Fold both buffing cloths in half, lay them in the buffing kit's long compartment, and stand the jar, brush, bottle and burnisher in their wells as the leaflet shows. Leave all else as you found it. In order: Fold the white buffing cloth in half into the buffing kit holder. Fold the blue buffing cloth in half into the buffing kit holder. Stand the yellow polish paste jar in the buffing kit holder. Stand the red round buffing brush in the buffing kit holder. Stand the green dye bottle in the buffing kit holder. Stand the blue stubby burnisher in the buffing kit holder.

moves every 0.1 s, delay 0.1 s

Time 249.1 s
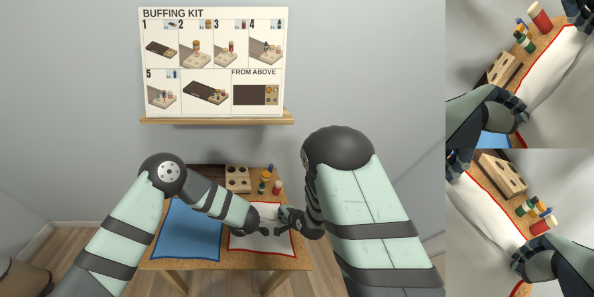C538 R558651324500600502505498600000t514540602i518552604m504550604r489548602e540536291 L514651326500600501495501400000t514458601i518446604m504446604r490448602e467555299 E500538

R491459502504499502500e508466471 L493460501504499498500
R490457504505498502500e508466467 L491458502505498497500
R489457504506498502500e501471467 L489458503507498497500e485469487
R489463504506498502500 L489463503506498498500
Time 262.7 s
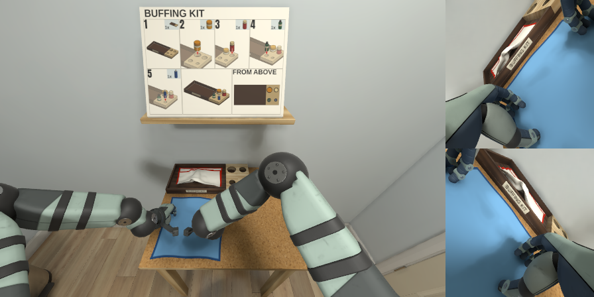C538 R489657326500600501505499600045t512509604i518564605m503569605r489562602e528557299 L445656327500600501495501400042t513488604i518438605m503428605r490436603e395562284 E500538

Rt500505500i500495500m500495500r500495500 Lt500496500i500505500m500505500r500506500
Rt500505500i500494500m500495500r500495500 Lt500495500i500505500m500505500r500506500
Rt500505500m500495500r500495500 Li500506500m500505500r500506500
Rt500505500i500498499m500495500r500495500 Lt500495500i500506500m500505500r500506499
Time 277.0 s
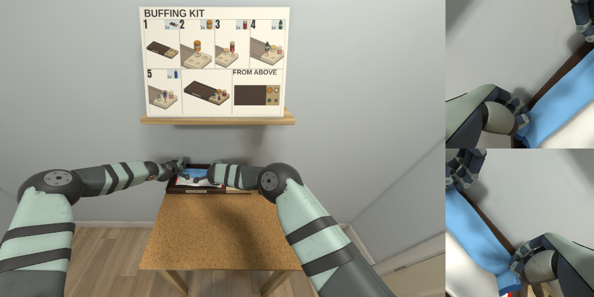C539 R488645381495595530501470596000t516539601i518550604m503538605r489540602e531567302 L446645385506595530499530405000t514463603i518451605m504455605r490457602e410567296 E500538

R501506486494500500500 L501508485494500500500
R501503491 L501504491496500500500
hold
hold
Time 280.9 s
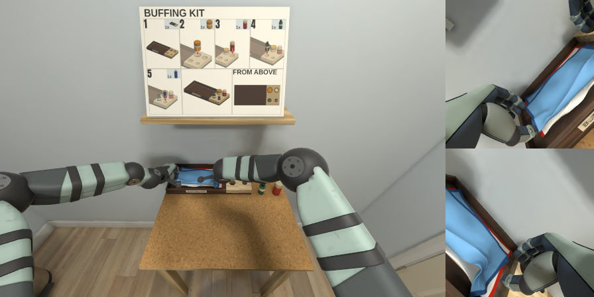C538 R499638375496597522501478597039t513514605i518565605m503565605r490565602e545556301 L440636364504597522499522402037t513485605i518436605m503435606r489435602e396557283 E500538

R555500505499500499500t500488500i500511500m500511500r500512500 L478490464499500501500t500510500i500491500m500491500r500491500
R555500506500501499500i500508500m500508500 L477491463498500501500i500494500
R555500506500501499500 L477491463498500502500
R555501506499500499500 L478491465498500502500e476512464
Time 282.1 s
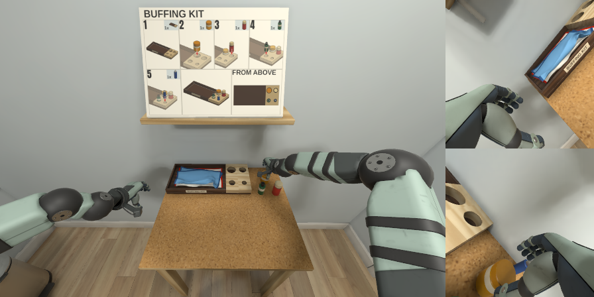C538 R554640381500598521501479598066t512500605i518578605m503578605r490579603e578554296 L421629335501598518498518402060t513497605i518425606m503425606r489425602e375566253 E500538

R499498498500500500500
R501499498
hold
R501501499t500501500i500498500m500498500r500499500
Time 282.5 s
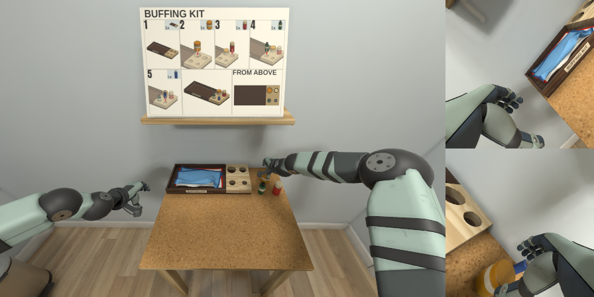C538 R554639381500598521501479598066t512500605i518578605m503578605r490579603e578554296 L421629335501598518498518402060t513497605i518425606m503425606r489425602e375566253 E500538

R501507497t500504500i500495500m500495500r500496500
R502514496m500495500
R502518498t500504500i500495500m500495500r500496500
R502516501t500504500i500495500m500495500r500496500
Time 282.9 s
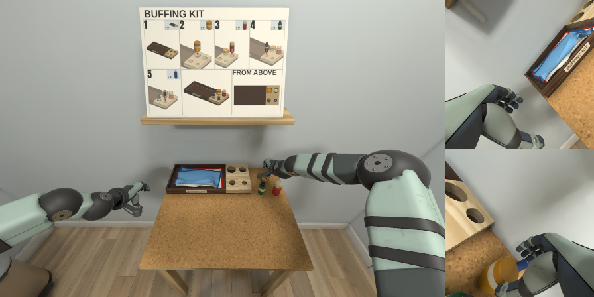C538 R555644381500598520501480598058t513503605i518574605m503574605r490575603e578557298 L421629335501598518498518402060t513497605i518425606m503425606r489425602e375566253 E500538

R501510500t500504500i500495500m500495500r500496500
Rt500504500i500495500m500495500r500496500
Rt500504500i500495500m500495500r500495500
Rt500504500i500495500m500495500r500495500
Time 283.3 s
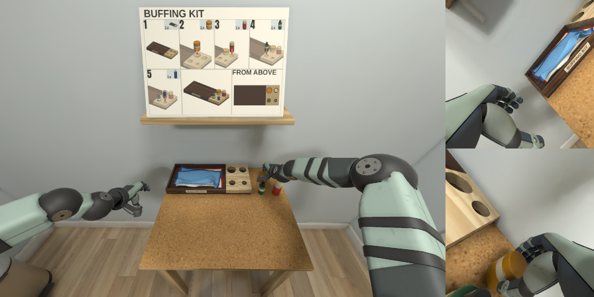C538 R555647381500598520501480598048t513508605i518568605m503568605r490571602e577558298 L421629335501598518498518402060t513497605i518425606m503425606r489425602e375566253 E500538

Rt500504500i500495500m500495500r500495500
Rt500499500i500495500m501500500r500495500
Rt500507499i500497499m500499499r500493500
Rt501515498i500494499m500497499
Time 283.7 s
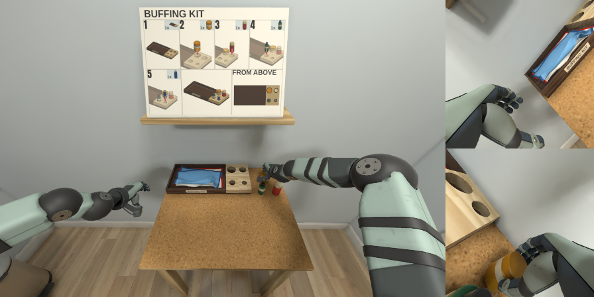C538 R555647381500598521501479598044t513509605i518564606m503565605r490565603e577558298 L421629335501598518498518402060t513497605i518425606m503425606r489425602e375566253 E500538

Rt501522496i499491498m500494498
Rt501520497i499490498m500494499
Rt501520497i499487498m500492499r500498500
hold
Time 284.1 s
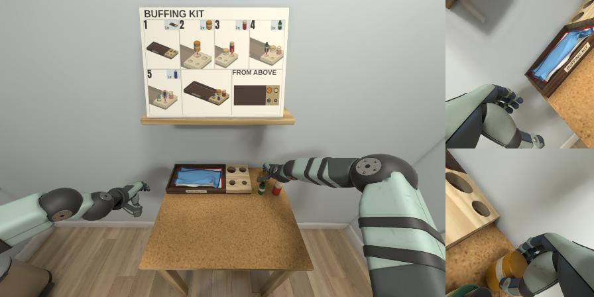C538 R555647381500598521501479598041t513512604i518564605m503565605r490559603e577558298 L421629335501598518498518402060t513497605i518425606m503425606r489425602e375566253 E500538

hold
Rt501520496
R498495500
R493487502
R483477504
R473470506
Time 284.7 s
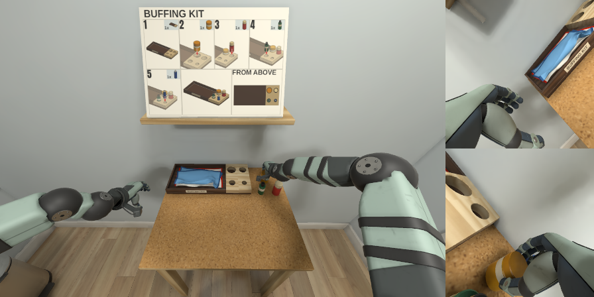C538 R552644382500598520502480598041t513511604i518564605m503565605r490559603e575556298 L421629335501598518498518402060t513497605i518425606m503425606r489425602e375566253 E500538

R463472509
R456479511
R452488512
R450495513
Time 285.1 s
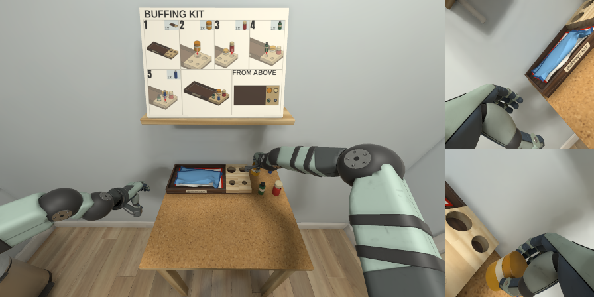C538 R539634386500598521501479598040t513511604i518564605m503565605r490559603e566553300 L421629335501598518498518402060t513497605i518425606m503425606r489425602e375566253 E500538

R451499512501500500500
R455501510
R464503508
R476506505
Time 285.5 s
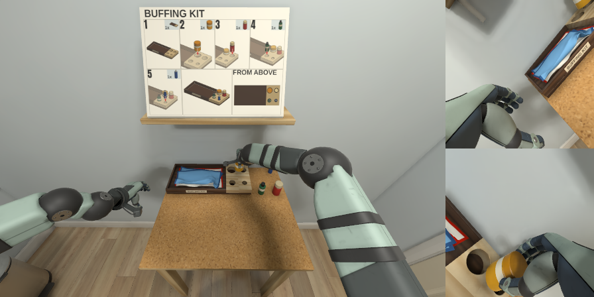C538 R516634392500598521501479598040t513511604i518564605m503565605r490559603e545560303 L421629335501598518498518402060t513497605i518425606m503425606r489425602e376566253 E500538

R488506503
hold
R501500499
hold
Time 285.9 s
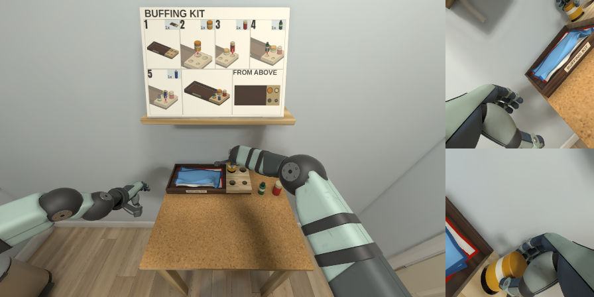C538 R511636393500598521501479598040t513511604i518564605m503565605r490559603e542563303 L421629335501598518498518402060t513497605i518425606m503425606r489425602e376565253 E500538

hold
hold
R501501499
R501502499
R501503499
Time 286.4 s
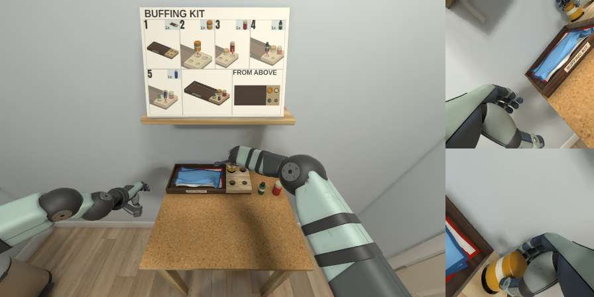C538 R511637393500598521501479598040t513511604i518564605m503565605r490559603e542564304 L421629335501598518498518402060t513497605i518425606m503425606r489425602e376565253 E500538

R501502499
R501502499
R501502498
R501503498
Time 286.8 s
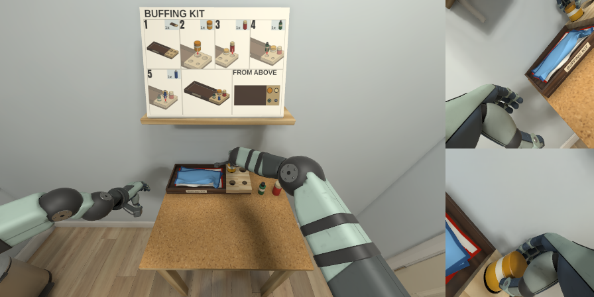C538 R510638393500598521501479598040t513511604i518564605m503565605r490559603e541565304 L421629335501598518498518402060t513497605i518425606m503425606r489425602e376565253 E500538

R501504499
R501504499
R501504498
R501505498
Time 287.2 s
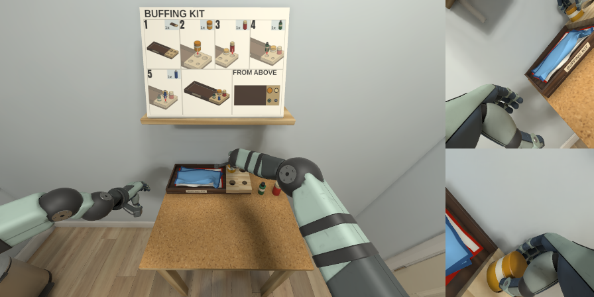C538 R510640393500598521501479598040t513511604i518564605m503565605r490559603e541566304 L421629335501598518498518402060t513497605i518425606m503425606r489425602e376565253 E500538

R501505499
R501505499
R501505498t500520497m501492498
R501505498
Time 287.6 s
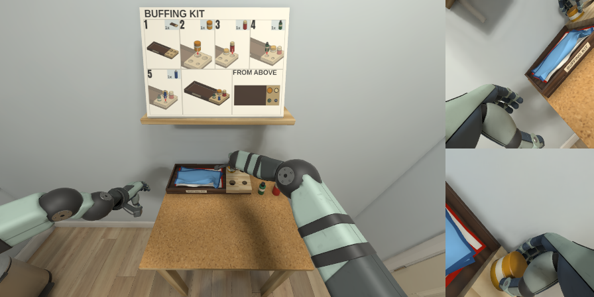C538 R510643393500598521501479598040t513511604i518564605m503565605r490559603e541568304 L421629335501598518498518402060t513497605i518425606m503425606r489425602e376565253 E500538

R501504499
R501503499
R501503498
R501499499
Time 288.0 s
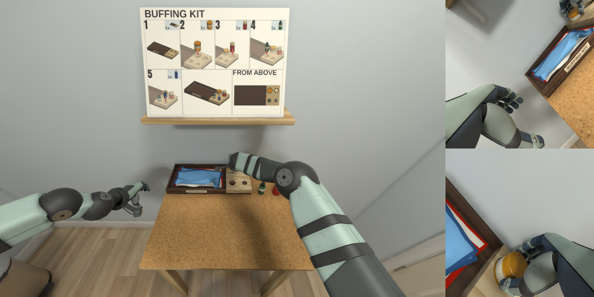C538 R510644394500598521501479598041t512511605i518564605m503565605r490559603e541569305 L421629335501598518498518402060t513497605i518425606m503425606r489425602e376566253 E500538

hold
hold
hold
hold
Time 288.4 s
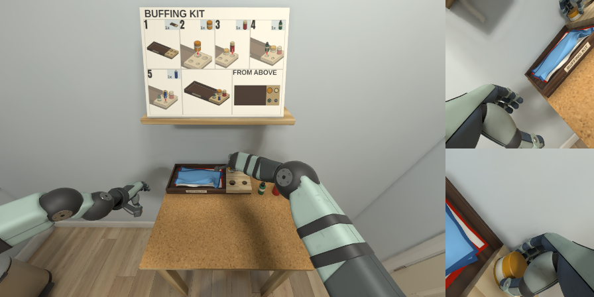C538 R510644394500598521501479598041t512511605i518563605m503565605r490559603e541569305 L421629335501598518498518402060t513497605i518425606m503425606r489425602e376565253 E500538

hold
Rt501512499i500493499m501496499
R501500498t500501500i500499500m500499500
Rt500499500i500501500m500501500r500501500
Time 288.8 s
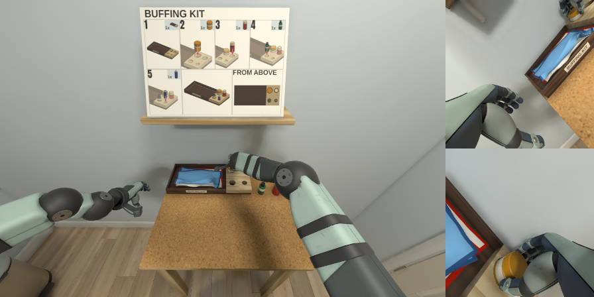C538 R510644393500598521501479598042t512510605i518564606m504565605r490558603e541569305 L421629335501598518498518402060t513497605i518425606m503425606r489425602e376565253 E500538

hold
Rt500499500i500501500m500501500r500502500
R501499499i500501500m500501500r500502500
Rt500496500i500504500m500505500r500505500
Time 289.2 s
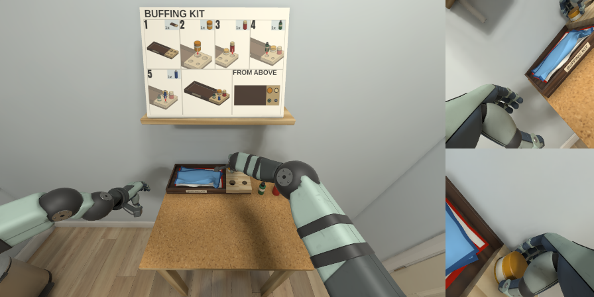C538 R510644393500598521501479598045t511508605i518566606m503567606r490560603e541569305 L421629335501598518498518402060t513497605i518425606m503425606r489425602e376565253 E500538

Rt501494500i500509500m500508500r500511500
Rt501494500i500509500m500508500r500513500
Rt501497500r500511499
hold
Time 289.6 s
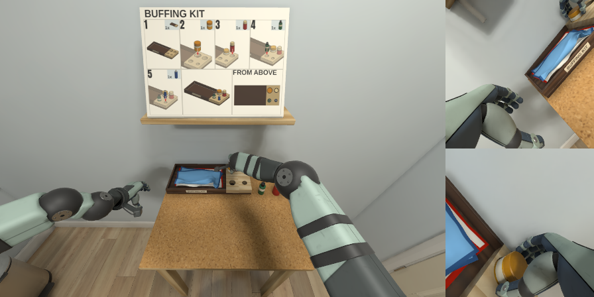C538 R510644393500598521501479598059t512503605i518574606m503574606r490572603e541569305 L421629335501598518498518402060t513497605i518425606m503425606r489425602e376565253 E500538

Rt500501500
R501495498
R502486498
R508479495
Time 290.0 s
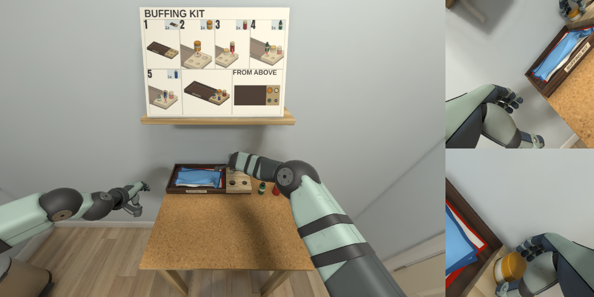C538 R511642393500598521501479598060t512503605i518575606m503576606r490576602e541567304 L421629335501598518498518402060t513497605i518425606m503425606r489425602e376565253 E500538

R519475488499500500500
R530477481
R538486476499500501500
R542495473
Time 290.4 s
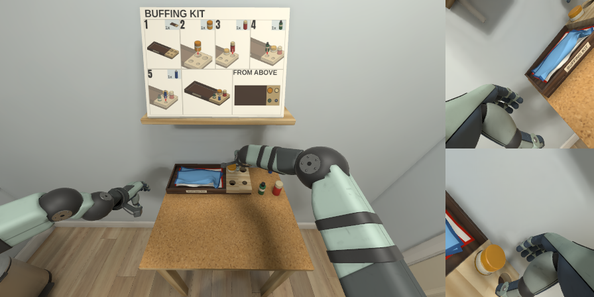C538 R519634388500598521501479598060t512504605i518575606m503576606r490576602e549557302 L421629335501598518498518402060t513497605i518425606m503425606r489425602e376565253 E500538

R544499472499500500500
R544499472
R543499472499500500500
R543499472
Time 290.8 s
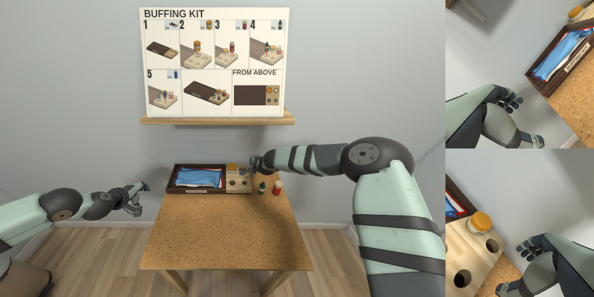C538 R540633375500598520502480598060t512504605i518575606m503576606r490576602e570546295 L421629335501598518498518402060t513497605i518425606m503425606r489425602e375566253 E500538

R544500472499500500500e541493481
R542500473
R539500476499500500500
R532499480
